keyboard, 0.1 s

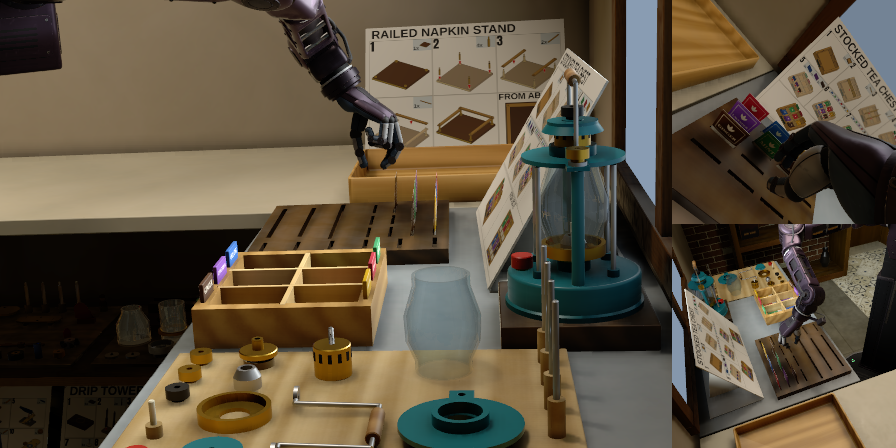R 40 325 1701, -8 99 -7, 99 7 -10, 19, tips 13 23 105, 20 55 105, 5 55 105, -8 34 55, -18 32 50. Base. Camera 1263, -1 24 97, 100 6 0

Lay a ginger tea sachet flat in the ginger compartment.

> d8 f2 w17 k1
